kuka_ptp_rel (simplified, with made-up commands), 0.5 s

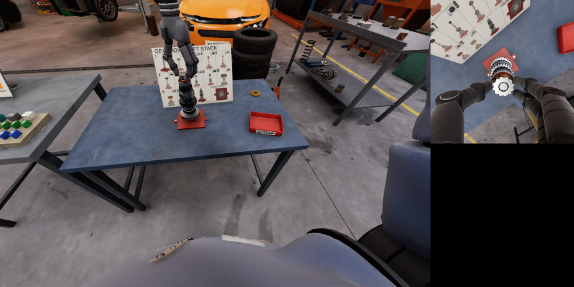R joints 141 3 -129 95 -52 49 -54, 732 89 256, -3 -2 -100, -58 -81 4, 42, tips 0 -32 176, 15 32 178, -15 33 178. Torso joints 495. Base. Camera 132 -7 525, 63 -4 -77, -6 -100 0

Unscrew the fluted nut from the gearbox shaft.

PTP_REL {A1 -6.13, A2 4.47, A3 9.15, A4 -1.27, A5 -11.70, A6 -4.50, A7 50.45}
GRIP(44.2)
SET_thumb({thumb_x 0.0, thumb_y -2.6, thumb_z 1.2})
SET_index({index_x 0.0, index_y 1.2, index_z -0.1})
